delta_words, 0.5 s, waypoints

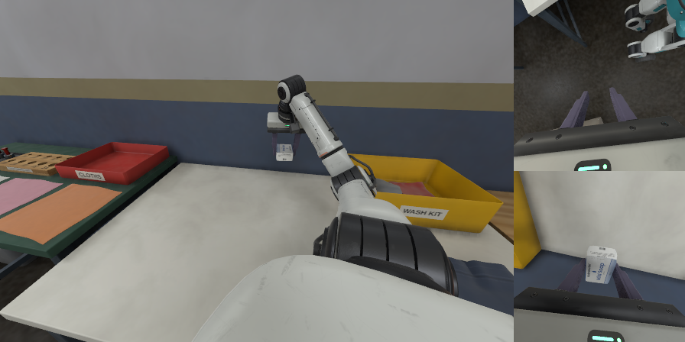R 105 286 679, 4 90 44, -100 0 8, 61. L -398 238 -258, -9 98 15, 91 15 -40, 51. Base. Head -66 29. Camera 459, 0 48 88, 100 0 0

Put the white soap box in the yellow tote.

R right 0 tipaway 0 close 4 B500500342 E501500
